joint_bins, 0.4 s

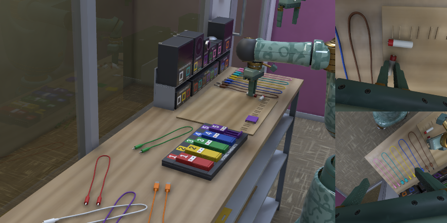R joints 140 38 -104 99 -99 117 -151, 480 -185 1109, 0 0 -100, 19 98 0, 110. L joints 99 21 -102 96 113 -92 104, 491 63 825, -1 0 -100, -1 100 0, 13. Torso joints 244. Base. Camera -379 1810 1555, 56 -73 -40, -78 -62 4

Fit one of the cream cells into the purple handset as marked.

128 128 128 128 128 128 128 255 144 145 130 149 143 120 134 19 128 128 128 128
